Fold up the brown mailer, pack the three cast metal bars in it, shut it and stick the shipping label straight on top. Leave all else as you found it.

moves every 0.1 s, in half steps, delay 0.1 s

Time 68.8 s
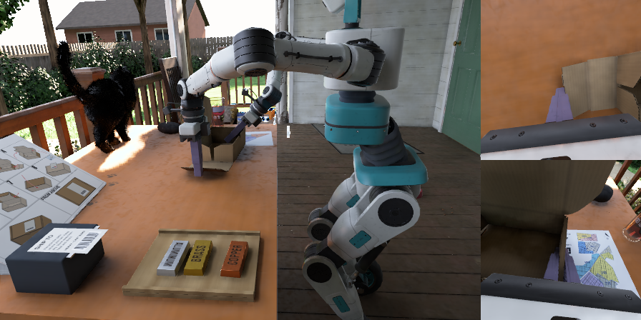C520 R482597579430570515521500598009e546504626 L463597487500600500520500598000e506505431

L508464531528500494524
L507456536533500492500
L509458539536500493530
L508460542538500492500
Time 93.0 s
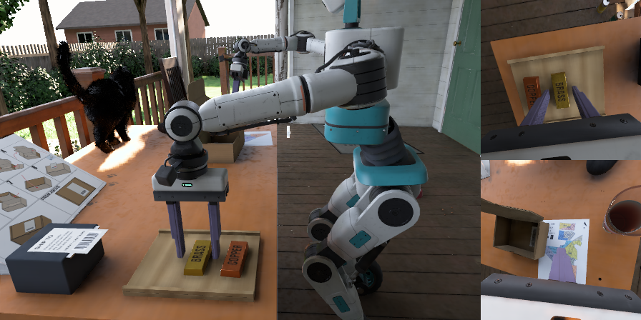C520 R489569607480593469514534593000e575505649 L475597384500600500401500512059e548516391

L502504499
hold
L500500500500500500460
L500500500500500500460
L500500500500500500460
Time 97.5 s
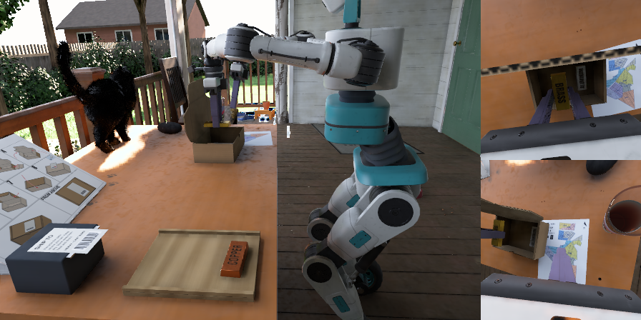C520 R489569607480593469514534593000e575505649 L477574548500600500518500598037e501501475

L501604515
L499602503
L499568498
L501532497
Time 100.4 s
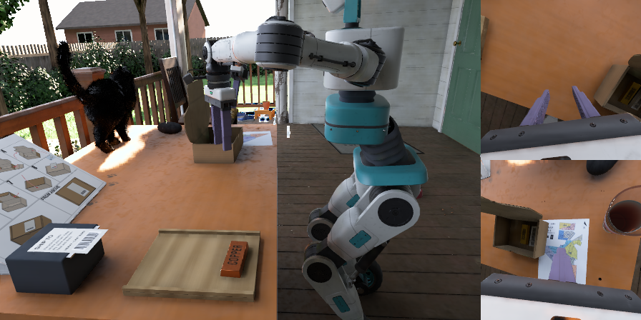C520 R489569607480593469514535593000e575505649 L484573479500600501455499589058e518501414

L508498394500472500500
L510502393499470498500
L509502396497470499500
L507500395497470499500
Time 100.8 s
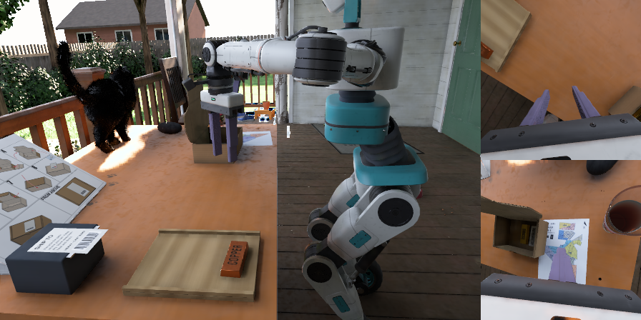C520 R489568607480593469514535593000e575505649 L486573455500600501436499577058e533507399

L508498394498472501500
L508500394498472501500
L508500394497470499500
L507500395497470499500
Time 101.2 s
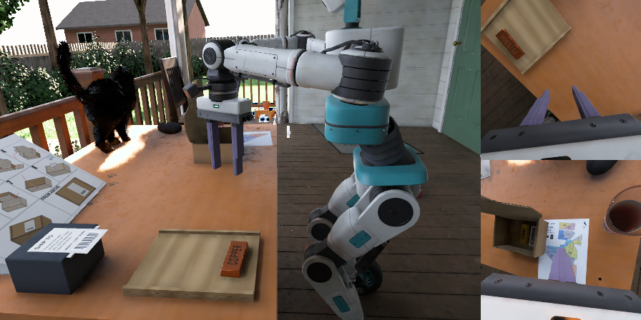C520 R489569607480593469514535593000e575505649 L489573431500600501421499561058e549515390

L507500395498470501500
L509500396500470500500e544526492
L509500396499472498500e534522493
L509502396497472499500e528516496
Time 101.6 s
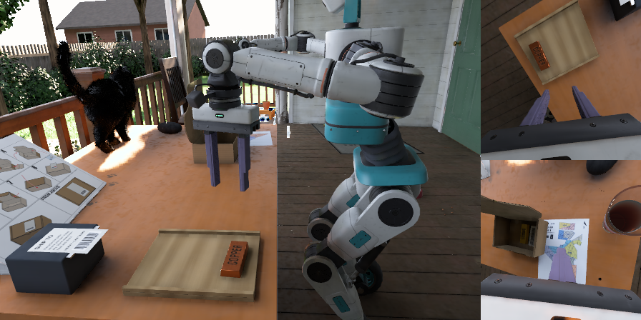C520 R489569607480593469514535593000e575505649 L491573408500600501409499541058e561520387

L507512396498470501500e526512496
L506528404498472501500e516510498
L500558427497482499500e515504499
L495578455498492501500e506506500
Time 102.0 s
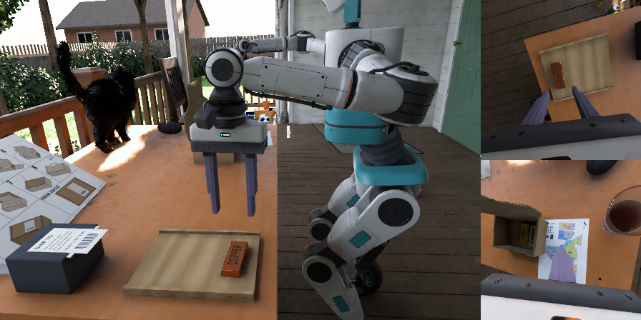C520 R489568607480593469514535593000e575505649 L493577386500600501402500521058e566523386

L496554478e506504500
L498518494498500501500
hold
L499500503498500501500
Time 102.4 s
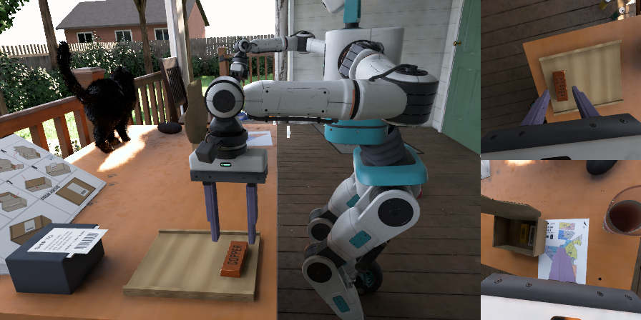C520 R489569607480593469514534593000e575505649 L493587382500600501402500519058e567523386

L500500500
hold
hold
hold
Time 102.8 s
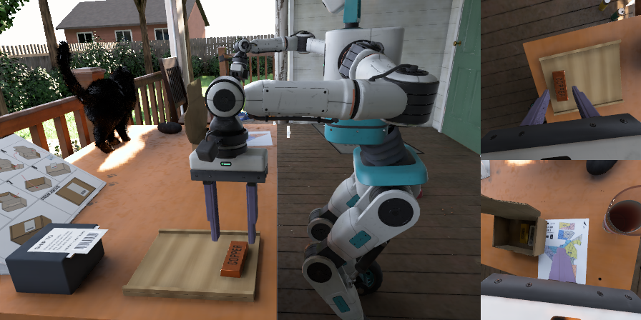C520 R489569607480593469514534593000e575505649 L493587382500600500402500519058e567524386

hold
hold
hold
hold
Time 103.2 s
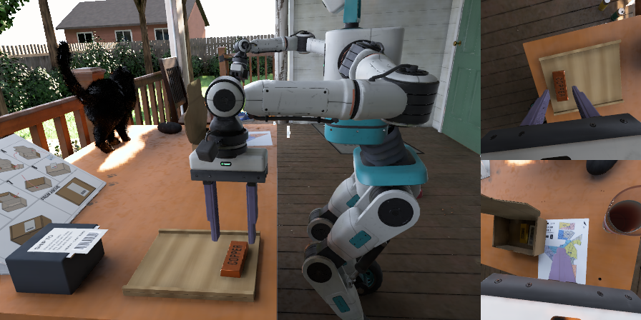C520 R489569607480593469514534593000e575505649 L493587382500600500402500519058e567524386

hold
hold
hold
hold
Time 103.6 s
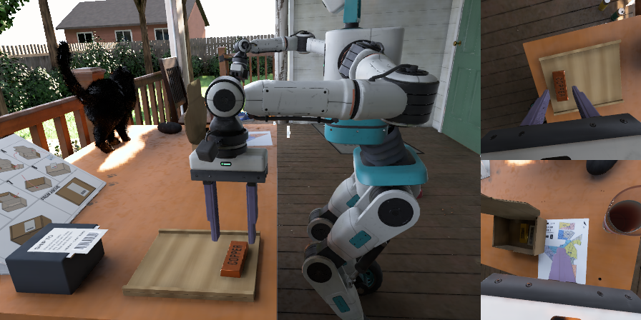C520 R489569607480593469514534593000e575505649 L493587382500600500402500519058e567524386

hold
hold
hold
hold
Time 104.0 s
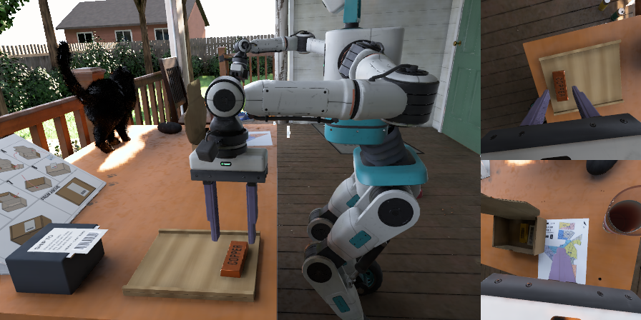C520 R489569607480593469514534593000e575505649 L493587382500600500402500519058e567524386

hold
hold
hold
hold
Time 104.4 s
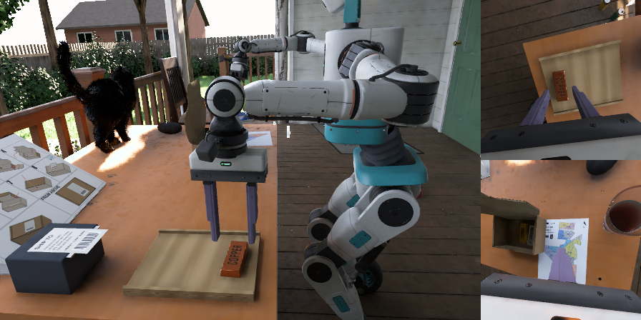C520 R489569607480593469514534593000e575505649 L493587382500600500402500519058e567524386

hold
hold
hold
hold
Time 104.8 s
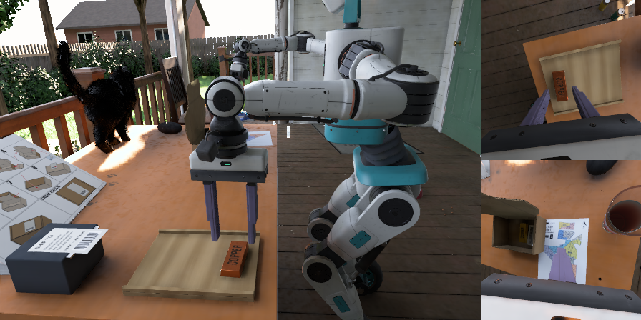C520 R489569607480593469514534593000e575505649 L493587382500600500402500519058e567524386

hold
hold
hold
hold
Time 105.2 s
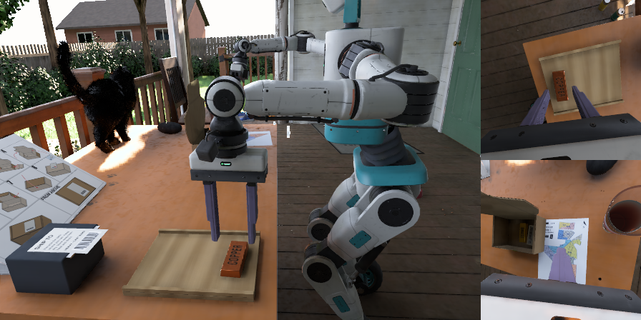C520 R489569607480593469514534593000e575505649 L493587382500600500402500519058e567524386

hold
hold
hold
hold
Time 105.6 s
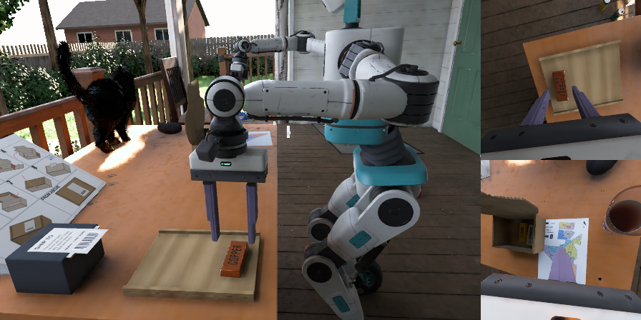C520 R489569607480593469514534593000e575505649 L493587382500600500402500519058e567524386

hold
hold
hold
hold
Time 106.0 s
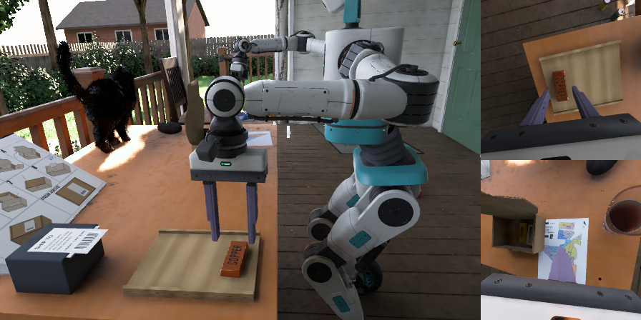C520 R489569607480593469514534593000e575505649 L493587382500600500402500519058e567524386

hold
hold
hold
L500532500
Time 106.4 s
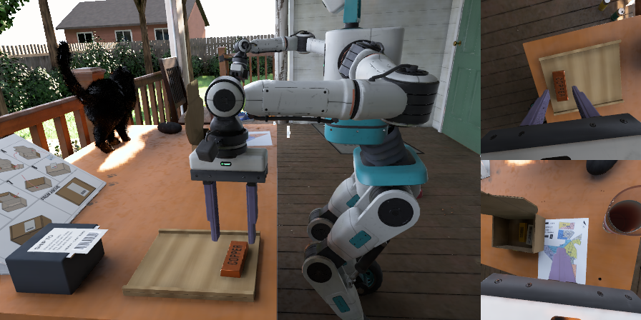C520 R489569607480593469514534593000e575505649 L493587382500600500402500519058e567524386

L502560499
L502556499
L500536500
L500518500
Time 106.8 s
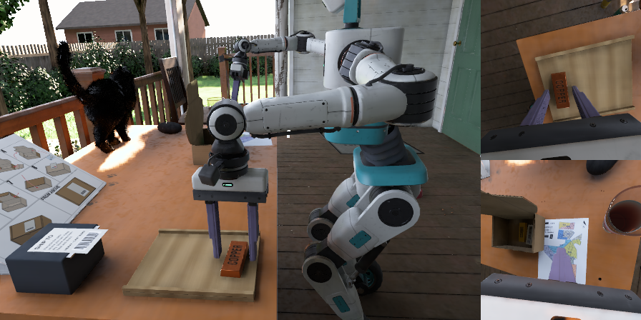C520 R489569607480593469514534593000e575505649 L493597382500600500402500519058e567523386

hold
hold
L500500500500500500460
L500500500500500500460
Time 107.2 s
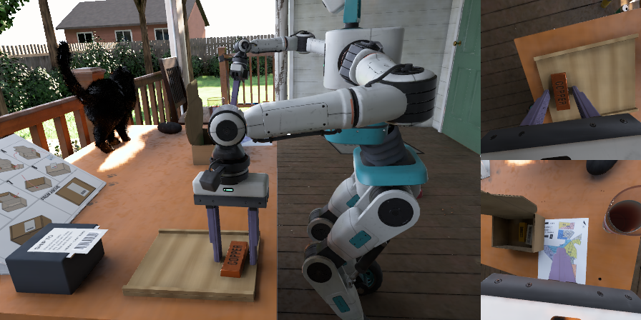C520 R489569607480593469514534593000e575505649 L493598382500600500402500519058e567523386

L500500500500500500460
hold
hold
L500500500500500500460
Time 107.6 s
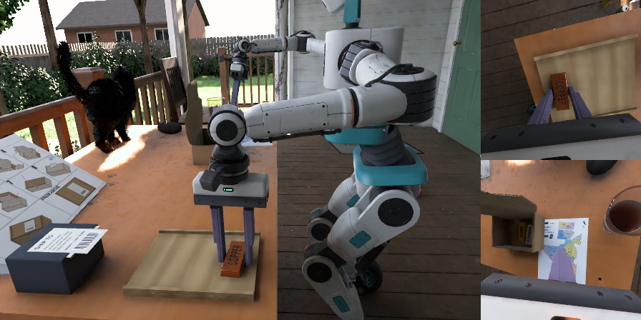C520 R489569607480593469514534593000e575505649 L493598382500600500402500519037e567523386

L500500500500500500490
L500500500500500500490
L500500500500500500490
hold
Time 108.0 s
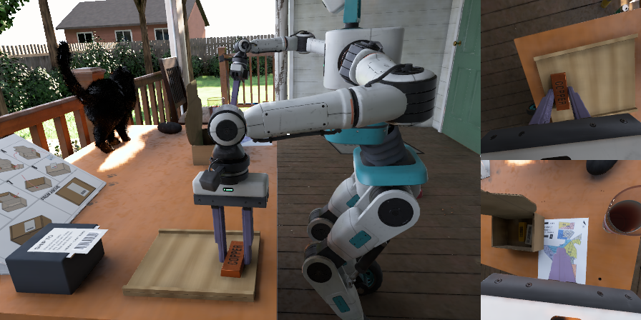C520 R489569607480593469514534593000e575505649 L493598382500600500402500519037e567523386

hold
hold
hold
hold
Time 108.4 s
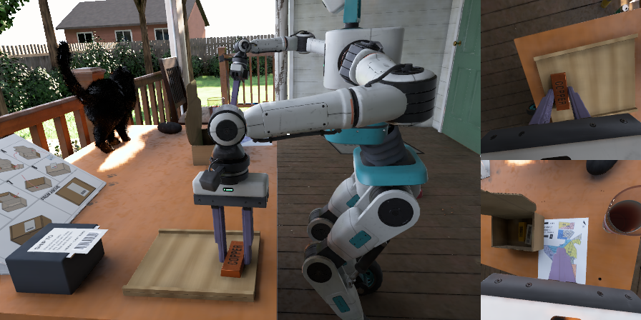C520 R489569607480593469514534593000e575505649 L493598382500600500402500519037e567523386

hold
L500452506500502500500
L501406513500504500500e504506500
L500386522500516500500e496506501
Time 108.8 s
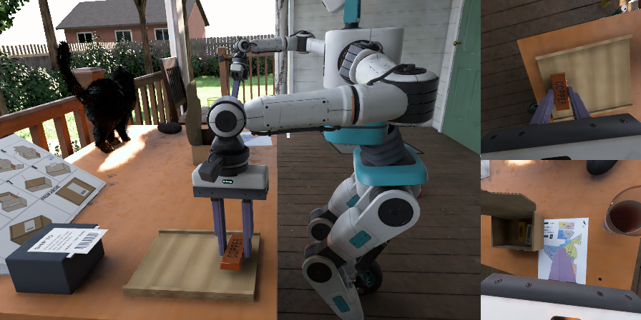C520 R489569606480593469514534593000e575505649 L493592383500600500402500520037e568523386

L497392531500530500500
L492416557500536500500
L486446585500536500500
L481472602500538500500
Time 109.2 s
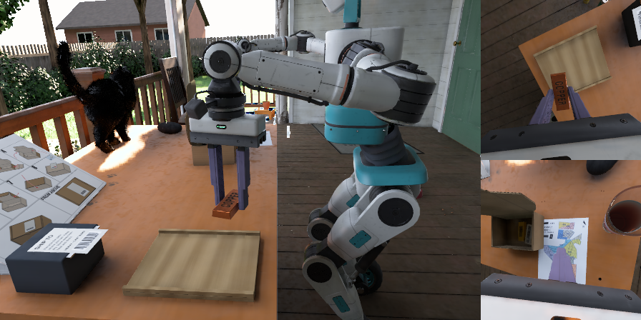C520 R489569607480593469514534593000e575505649 L492572393500600500409500541037e565522387

L481490608500538500500
L482496610502536499500
L480496610502536499500
L480498610502536499500
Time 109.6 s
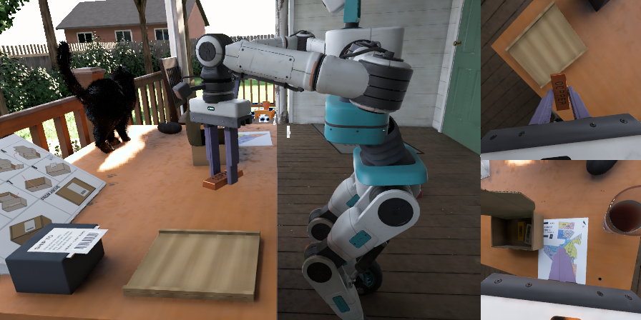C520 R489569607480593469514534593000e575505649 L487570416500600500424501565037e557518388

L480498610500536500500
L480496609501536502500
L482496610503536501500e436468535
L481496608503536501500e433466543
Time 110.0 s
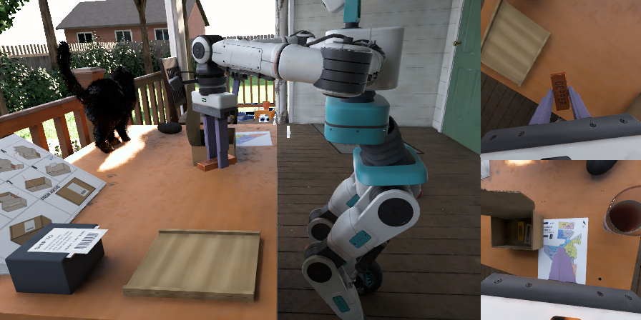C520 R489569607480593469514534593000e575505649 L482570441500600499445501583037e542512393

L480496609501536502500e431468550
L480498610500536500500e429470560
L480496609502536499500e432472567
L480496609503536501500e439476569
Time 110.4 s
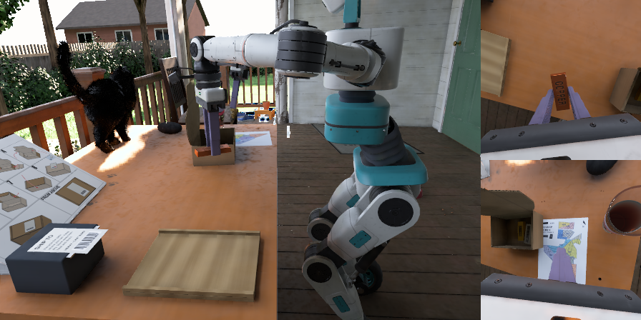C520 R489569607480593469514534593000e575505649 L478570465501600499470501595037e526504405

L481496608501536502500e440482577
L481496608501536502500e445482581
L481498608503534501500
L486496608501524502500
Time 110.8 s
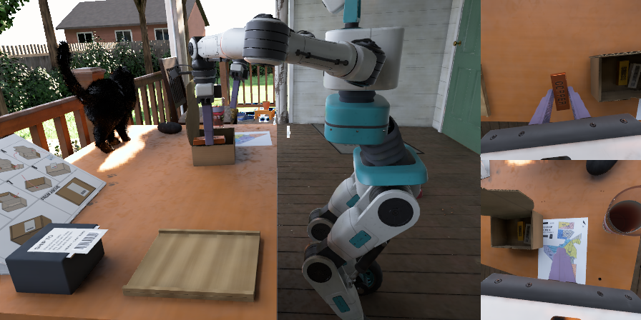C520 R489569607480593469514534593000e575505649 L473570489500600500498500600037e512500422

L491496611501512502500
L499496610
L506498609
L507508607e483498594
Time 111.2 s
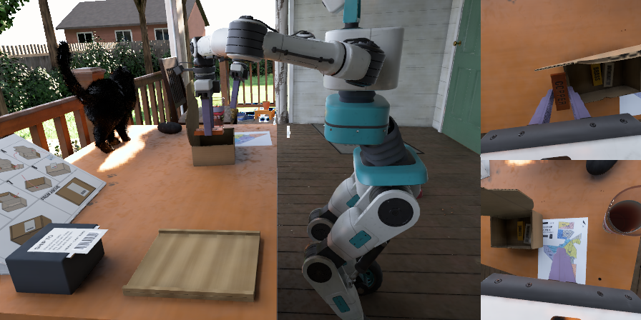C520 R489569607480593469514534593000e575505649 L472570514500600500507500600037e503499443

L508522598e489506588
L505554569e491524566
L502586538
L499602515502500499500
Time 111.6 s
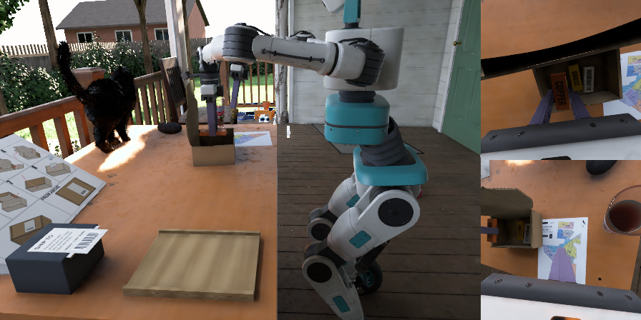C520 R489569607480593469514534593000e575505649 L473579532500600499507501600037e500501462

L499600503
L501568497
L499532496
L499516498
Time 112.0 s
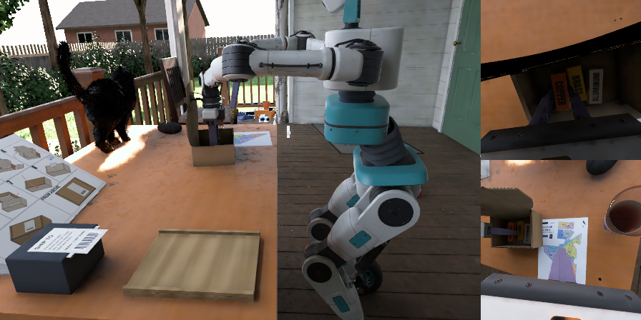C520 R489568607480593469514534593000e575505649 L473597534500600501507499600037e499512465

L499526496498500501510
hold
L500526496
hold
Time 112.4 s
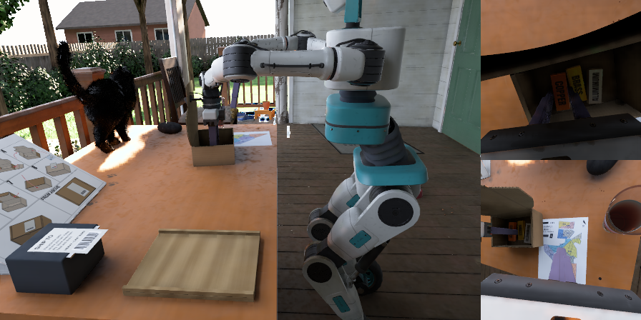C520 R489568606480593469514534593000e575505649 L473597534500600503507497600038e499512464

L502526495
hold
hold
hold
R483506468507496497540 L503490490492498501500
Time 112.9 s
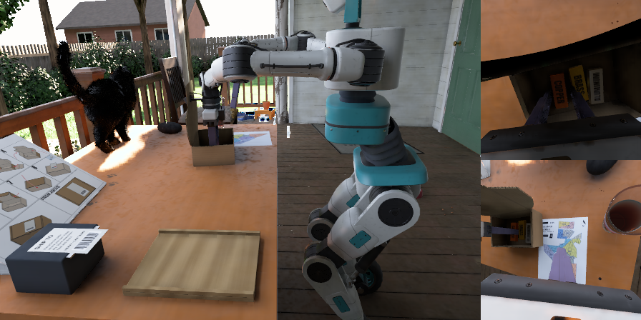C520 R489568607480593469514534593000e575505649 L473597534500600503507497600047e498512464

R471510436515492494540 L503454490493496503500
R468510422518490495540 L499424498497496503500
R469508424518490495540 L500418496497494503500
R468512427518490495540 L503430480497494503500e507454480
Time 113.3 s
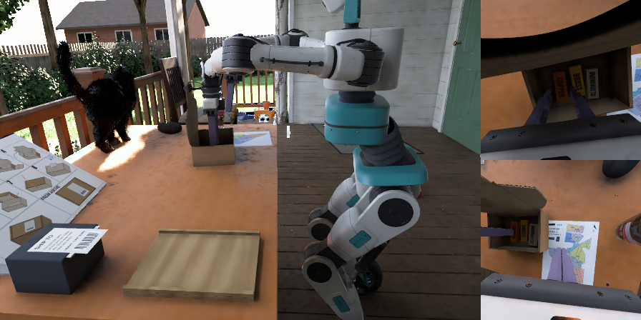C520 R484570593484596478509524597012e564503643 L473585533498600501504499600047e499507463

R466514427518490495524 L501446459499496503500
R461518432518490495500e429488420 L502472437499496503500
R457530439518492495500 L502500428501494502500
R468550461518492495500 L501534446501494504500
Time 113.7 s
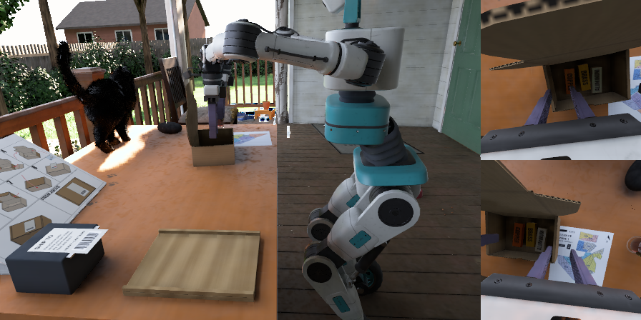C520 R476574577490599490503510599047e548500626 L474576523495600500500500600047e501500454

R482566481518490495500 L501560470499496503500
R492566495510494498500 L502562489498498501500
R497552499 L499552496
R500528500 L500528500
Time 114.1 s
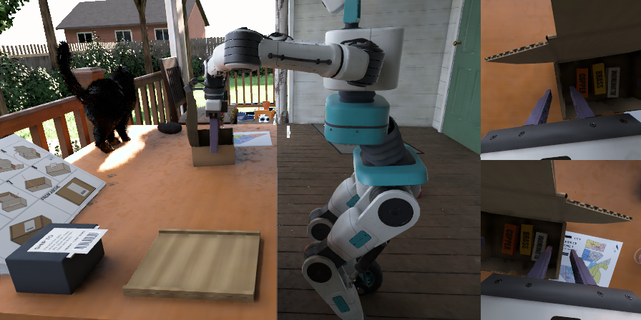C520 R472587573493600500498500600047e539505614 L474588517493600500497500600047e501504447

hold
hold
R500500500500500500460 L500500500500500500460
R500500500500500500460 L500500500500500500460
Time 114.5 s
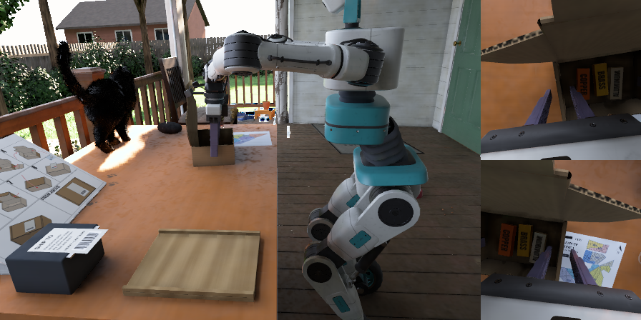C520 R472590573493600499498500600047e538507614 L474590517493600500497500600047e501506447

R500500500500500500460 L500500500500500500460
L500500500500500500460
R501500502500500500469
R501500502
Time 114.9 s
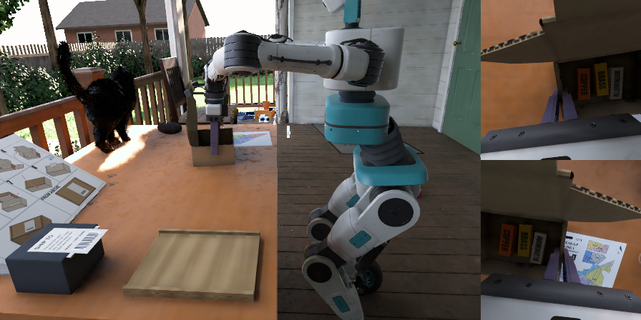C520 R472590573493600499498500600009e538507614 L474590517493600500497500600009e501506447

hold
hold
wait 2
R501494502 L500494500
R501488502 L500490500
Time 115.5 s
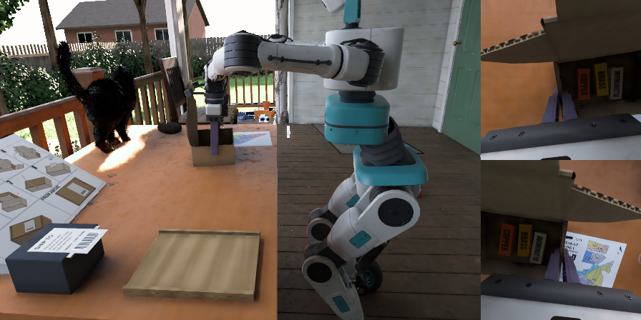C520 R472590573493600499497500600009e538507614 L474590517493600500497500600009e501506447

R503486497500502500500 L499486496500502500500
R506486489501506502500 L496486489499506503500
R514490480501512502500 L492490479499512503500
R520494473500516500500 L490494474500516500500
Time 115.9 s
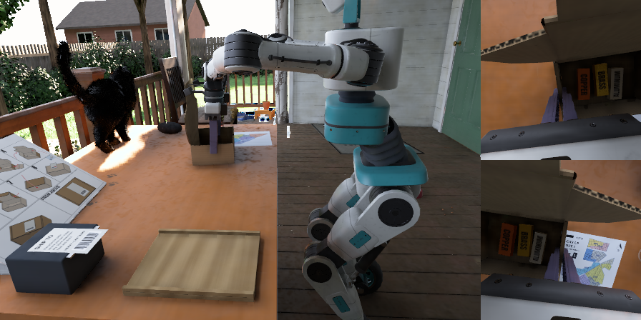C520 R473588572493600500501500600009e539506614 L473588515493600500501500600009e501505446

R522496468500518500500 L490496469500518500500
R521494466500518500500 L490494469498516501500
R520496469500516500500 L490494474498516501500
R518498474500514500500 L491498478500514500500
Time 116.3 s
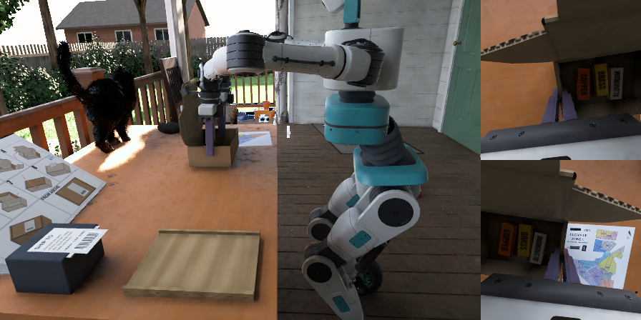C520 R478588564493600501514500599009e538504613 L471588509493600501513500599009e503506440

R512504482500510500500 L494504485500510500500e504500488
R506506489500506500500 L497506493e501496497
R503506497 L499504496498502501500
R502506499500502500525 L500504500498502501525
